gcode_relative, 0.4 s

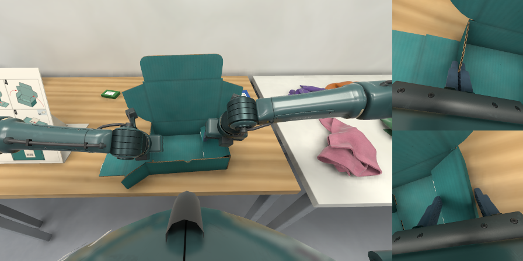R 463 -90 59, 43 13 -89, -1 -99 -15, 66. L 464 134 38, 60 0 -80, 0 -100 0, 2. Base. Head -3 47. Camera 108 -4 477, 69 -3 -72, -5 -100 0

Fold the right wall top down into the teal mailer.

T1 G91 G1 X0.1 Y-5.7 Z-19.5 A-7.5 B0.0 C0.0 S40.1
T2 G91 G1 X0.0 Y0.0 Z0.0 A0.0 B0.0 C0.0 S0.0
